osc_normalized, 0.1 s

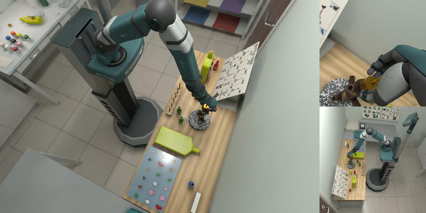R 587 30 254, -8 8 -99, 99 -9 -8, 33, tips 14 23 124, 21 70 125, 4 70 125. Base. Camera 550 -422 1163, -21 35 -91, 91 41 -6

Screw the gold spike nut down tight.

[-0.001, -0.005, 0.006, -0.018, 0.005, 0.028, 0.32, 0.000, 0.000, 0.000, 0.000, 0.000, 0.000, 0.000, 0.000, 0.000, 0.000, 0.000, 0.000]
